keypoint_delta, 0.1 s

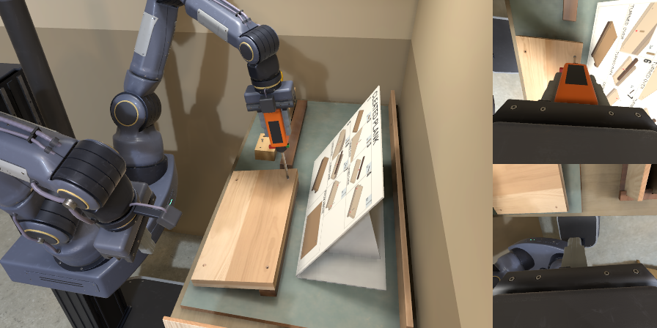R -198 537 478, 7 95 30, -21 31 -93, 0. L 44 583 878, 17 99 -3, 96 -17 -20, 42. Base. Camera 798, -3 61 79, 100 6 0

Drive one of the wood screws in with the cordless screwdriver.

R501500500500499504499501496 L502512501490502502510498499 B500500500
